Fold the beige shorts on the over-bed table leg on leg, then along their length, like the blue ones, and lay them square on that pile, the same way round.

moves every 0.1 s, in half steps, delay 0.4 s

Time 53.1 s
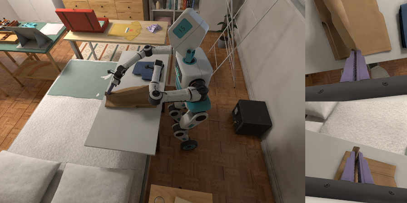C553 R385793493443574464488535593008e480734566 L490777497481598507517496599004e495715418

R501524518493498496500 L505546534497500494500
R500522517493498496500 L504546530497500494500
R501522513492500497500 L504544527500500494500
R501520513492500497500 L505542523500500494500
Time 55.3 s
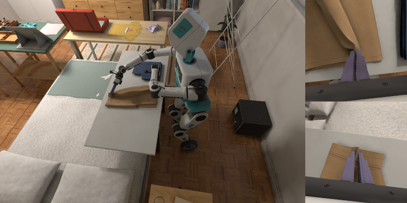C553 R386810505451571449491554584008e485747572 L493812520496600500514500599004e496734445

hold
hold
hold
hold
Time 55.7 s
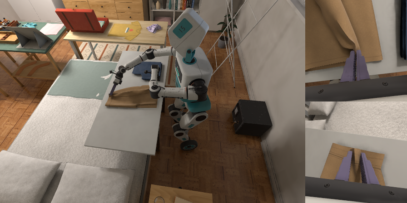C553 R386810504451571449491554584022e485747572 L493812520496600501514500599004e496734445

hold
hold
hold
hold
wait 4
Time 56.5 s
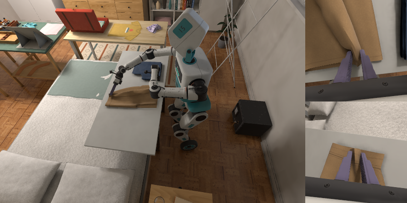C553 R386810505451571449491554584022e485747572 L493812520496600501514500599022e496734445

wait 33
R500500503 L501500501
R500498506 L500500506503500500500
R501498507 L500498508503500500503
R501498510 L501498510506500500500
R501498513500500500511 L501498513506500500511
R501496513 L500496511506500500500
R503496511500500500518 L501496513507500502518
R503494511 L501496513507500502500
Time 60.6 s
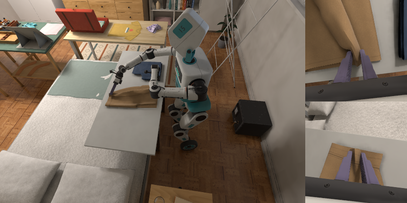C553 R386810506451571449491554584022e485747573 L493812521496600502514498599022e496734445

R501494513500500500522 L501494513507500502505
R501492516 L501492516510500502500
R503490517501500499504 L500490517511500503503
R503488517501502499500 L500488520511502506500
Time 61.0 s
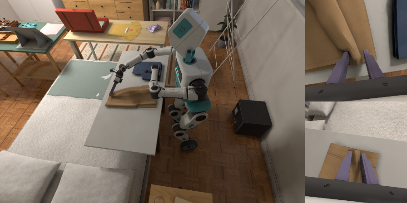C553 R387809509451571449491554584032e486747575 L493811524496600508514493599040e496735444

R504486518501502499503 L502484520513502507504
R504486518501502499500 L501482518513502507500
R504482518503504497504 L500480514511504506503
R504480518503504497500 L497478511508504506500
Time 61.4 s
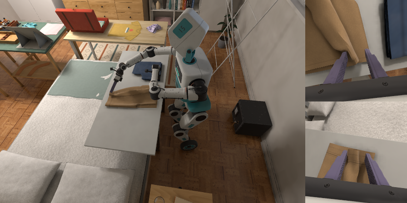C553 R387807512451571450492554584048e487746578 L493809527494599515515486598048e496735443

R505476517501504496504 L497474506503504506504
R507474519501506496500 L497470500500506506500
R510466516501508496504 L497464494499508504504
R512462516503510494500 L496458490496512504500
